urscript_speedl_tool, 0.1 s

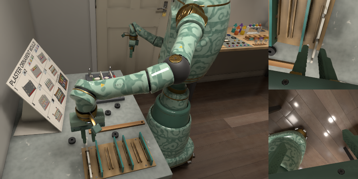R 39 688 1489, 0 100 0, 13 0 99, 110. L -118 576 485, 1 100 1, -95 1 -31, 21. Base. Camera 679, 5 58 82, 100 -8 0

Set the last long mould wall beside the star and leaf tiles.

speedl(in_tool([0.000, 0.000, 0.000, 0.00, 0.00, 0.00]), a=5) # right
rq_move(0) # right
speedl(in_tool([0.084, 0.025, 0.117, 0.00, 0.00, 0.00]), a=5) # left
rq_move(207) # left
set_base([0.000, 0.000, 0.00])
